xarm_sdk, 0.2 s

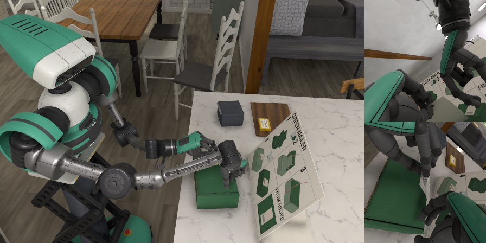R 619 -52 149, 6 -13 -99, 8 99 -12, 24, tips 15 27 125, 24 67 125, 6 67 125, -10 41 66, -22 39 60. L 555 29 190, 80 22 -56, -53 -17 -83, 0, tips 15 -40 124, 24 -51 125, 6 -51 125, -10 -43 56, -22 -42 51. Base. Camera 629 -768 961, -18 77 -62, 97 23 0
right.set_servo_cartesian([618.9, -52.2, 149.2, -173.0, 3.8, 175.9])
right.set_gripper_position(214)
right.move_thumb(14.8, 27.4, 124.6)
right.move_index(23.9, 66.7, 125.4)
right.move_middle(6.4, 66.6, 125.5)
right.move_ring(-9.9, 40.6, 66.1)
right.move_little(-21.6, 38.6, 59.9)
left.set_servo_cartesian([554.5, 29.4, 189.6, -123.9, -1.0, -73.9])
left.set_gripper_position(0)
left.move_thumb(15.3, -39.8, 123.7)
left.move_index(23.8, -50.7, 125.4)
left.move_middle(5.9, -51.1, 124.9)
left.move_ring(-10.2, -42.9, 56.3)
left.move_little(-21.8, -41.6, 51.3)
base.move(0.0, 0.0, 0.0)

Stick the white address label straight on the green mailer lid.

right.set_servo_cartesian([619.0, -51.9, 147.9, -173.0, 3.8, 175.9])
right.set_gripper_position(215)
right.move_thumb(14.8, 26.7, 124.1)
right.move_middle(6.4, 66.7, 125.8)
right.move_ring(-9.9, 40.6, 65.9)
right.move_little(-21.2, 39.1, 59.5)
left.set_servo_cartesian([554.0, 29.1, 186.2, -123.9, -1.0, -73.9])
left.move_thumb(17.3, -49.0, 120.7)
left.move_index(22.1, -44.6, 123.0)
left.move_middle(5.5, -45.5, 122.0)
left.move_ring(-10.6, -42.4, 55.8)
left.move_little(-21.1, -40.7, 52.2)
base.move(0.0, 0.1, 0.0)
